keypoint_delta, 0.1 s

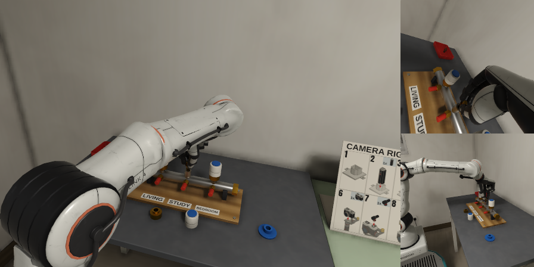R -4 466 727, 0 99 16, -42 -14 89, 5, tips 22 53 176, 34 79 177, 9 80 177, -14 60 82, -31 59 74. Base. Camera 595, 3 44 90, 100 -8 0

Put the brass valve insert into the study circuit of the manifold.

R500503503498500503503502494t501503500i499498499m500497499r500500500l500500500 B500500500
